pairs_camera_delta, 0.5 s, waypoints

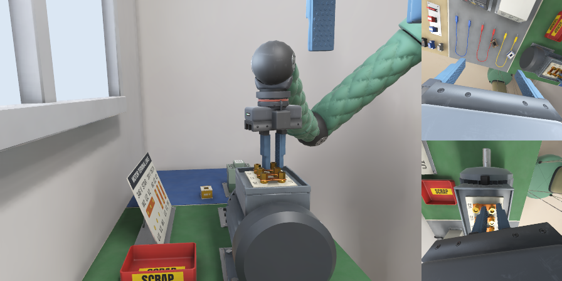R 133 47 666, 3 99 17, 96 -7 28, 20. L 102 -80 211, 3 99 17, -11 -16 98, 110. Base. Camera 389, -3 -99 -16

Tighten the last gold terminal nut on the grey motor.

R: position x=+1 y=-1 z=+0 rotation rx=-1.4 ry=-41.5 rz=-6.8 | L: position x=+1 y=+0 z=+0 rotation rx=-0.1 ry=+0.0 rz=+0.1 | base forward=+0 left=+0 turn_left=+0.0
